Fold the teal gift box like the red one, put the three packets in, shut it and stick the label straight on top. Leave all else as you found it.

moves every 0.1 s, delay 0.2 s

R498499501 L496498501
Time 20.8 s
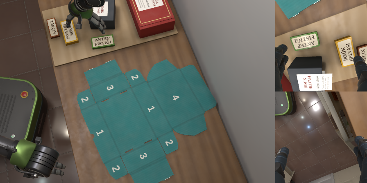C569 R414776283500600500599500487126t500425646i512574647m488574647e354691308 L447767422500600500401500513126t500575645i512426647m488426647e387673429

hold
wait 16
R499498503500499499500t500501500i500499500m500499500 L496499499499501499500t500499500i500501500m500501500
R505498513502494496500t500509500i500491500m500491500 L495506491495509496500t500491500i500509500m500509500
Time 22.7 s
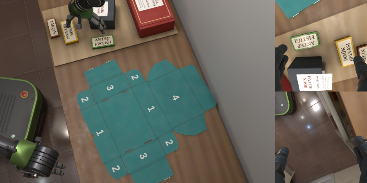C569 R414776283500600500599500487126t500425646i512574647m488574647e354691308 L447767422500600500401500513126t500575645i512426647m488426647e388672429

R510499525504488493500t500512500i500488500m500488500 L493515483491517493500t500488500i500512500m500512500
R513498534505484491500t500511499i500489499m500489499 L489519478489523491500t500489500i500511500m500511500
R513497538505482490500t500510499i500490499m500490499 L485517477488525490500t500489500i500511500m500511500
R511497538505481490500t500511500i500489500m500489500 L482515478488526490500t500489500i500511500m500511500
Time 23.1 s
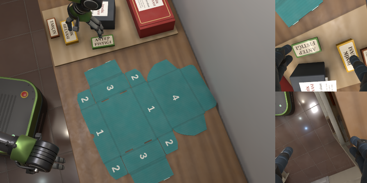C569 R416776286503600502600497493115t500433646i512565647m488565647e353693310 L447770419503600495402504522116t500567646i512434647m488434647e382679429

R510496539505481491500t500512500i500488500m500488500 L480514478489526490500t500489500i500511500m500511500
R509494544505478490500t500512500i500488499m500488499 L471510477489530489500t500489500i500511500m500511500
R508492553506474488500t500512495i500488494m500488494 L458505477489536488500t500489497i500511496m500511496
R504488562507470486500t500512490i500487489m500487489 L443499479489541487500t500489492i500511491m500511491
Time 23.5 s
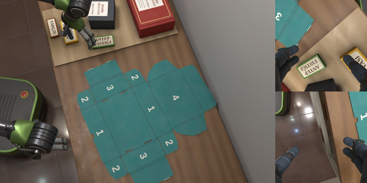C569 R421775301514598511597484517084t500449645i512550647m488550647e348698316 L441776409511597477417522552086t500552646i512449647m488449647e368694429

R498484569507466485500t500513485i500487486m500487486 L432490484490542487500t500488486i500513485m500513485
R491480573507463484500t500506496i500499500m500499500 L426482489492542488500t500490489i500508492m500508492
R483477573507461484500t500509498i500495499m500495499 L424476496494539489500t500492498i500505499m500505499
R479476567506463485500t500503496i500497496m500497496 L430474500496535490500t500497496i500503497m500503497
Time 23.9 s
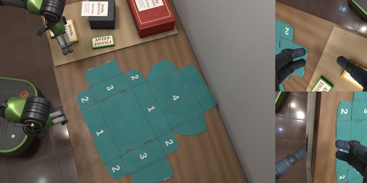C569 R423771323523594526580466549051t500465634i512533634m488533634e340705325 L421775402510591460454540579054t500537636i512466635m488466635e343710431

R479479554504469488500t500506496i500494496m500494496 L442476503498527493500t500496498i500503498m500503498
R483484538503477492500t500512494i500491497m500491497 L460481503499519495500t500503498i500498498m500498498
R490491520t500499498i500503500m500503500 L478489502500511498500t500499499i500500499m500500499
R496496508501495498500t500495499i500503498m500503498 Lt500491496i500506498m500506498
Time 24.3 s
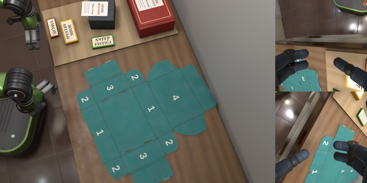C569 R417763346524588541547452574041t500471631i512529633m488529633e326712331 L398767402502588453493547588044t500531631i512470633m488470633e317717436

R499499501i500504498m500504498 L498499499500501500500t500501500i500499500m500499500
Lt500502499i500499498m500499498
Li500498499m500498499
hold
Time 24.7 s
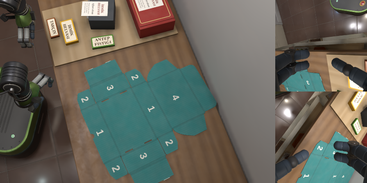C569 R415762349523587544540450577044t500470629i512530631m488530631e323713332 L394765402500588453500547588039t500527630i512472632m488472632e312718438

hold
R498499500 L498499501
R498499500
hold
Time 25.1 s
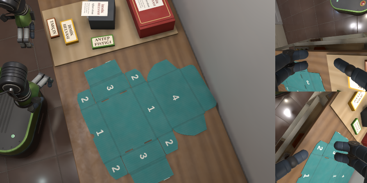C569 R415762349524587544540450577045t500469629i512530631m488530631e323713332 L394765402501588453499547588045t500531629i512470631m488470631e312718438

hold
B501499501
B503495504
B506488509
B510480515
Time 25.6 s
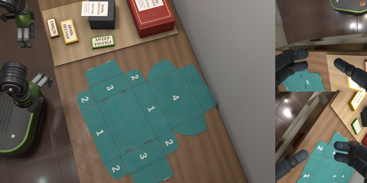C569 R415762349524587544540450577045t500469629i512530631m488530631e323713332 L394765402501588453499547588045t500531629i512470631m488470631e312718438

B515473520
B519466525
B522461529
B525456533
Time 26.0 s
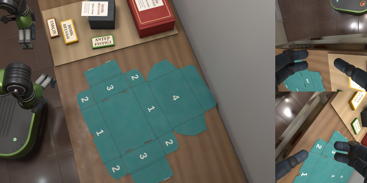C569 R419761347522587545537450579045t500469629i512530631m488530631e328713326 L396765400503588453496547588045t500531629i512470631m488470631e313718431

B528451537
B530446541
B532443543
L499499498 B534441545
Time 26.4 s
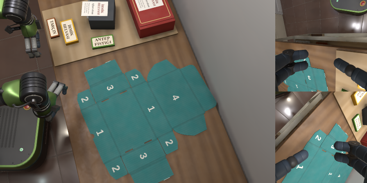C569 R431762341517587547529450582045t500469629i512530631m488530631e343713311 L403765391507588454487547587045t500531629i512470631m488470631e317718414

B536440547
B536438548
B536438547
B535439546
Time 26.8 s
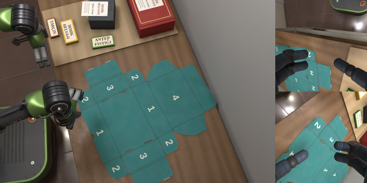C569 R445762335512587549519450584045t500469629i512530631m488530631e364713293 L412765382512588455477547585045t500531629i512470631m488470631e325718392

B535440546
B533442544
B531446541
B529450538
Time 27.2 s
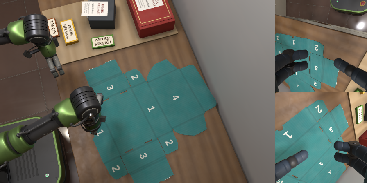C569 R466762331504587550506450586045t500469629i512530631m488530631e389713278 L426765371519588458464547581045t500531629i512470631m488470631e336718371

B526454535
B523459531
B519465527
B516472522
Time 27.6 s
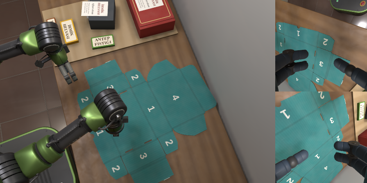C569 R482762329498586550496450586045t500469629i512530631m488530631e411713268 L437765365524589460454547576045t500531629i512470631m488470631e348718354

B512479516
B508485511
B504492506
hold
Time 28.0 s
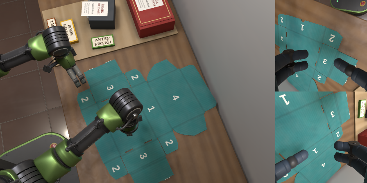C569 R491762330494586550490450586045t500469629i512530631m488530631e424713264 L444765362527589462449546573045t500531629i512470631m488470631e355718345

hold
hold
hold
hold
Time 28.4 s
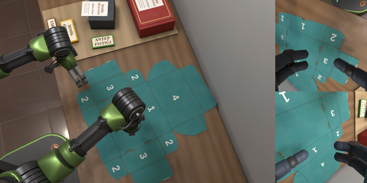C569 R492762330494587550489450586045t500469629i512530631m488530631e426713263 L444765362527588462449547572045t500531629i512470631m488470631e356718344

hold
hold
hold
hold
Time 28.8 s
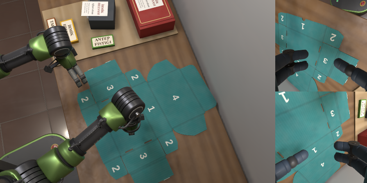C569 R492762330494587550489450586045t500469629i512530631m488530631e426713263 L444765362527588462449547572045t500531629i512470631m488470631e356718344

L499500500
R499504500e501505501 L499504500e501505500
R500512499e501512501 L500512499e501513500
R500522499e501520501 L499522499e501521500
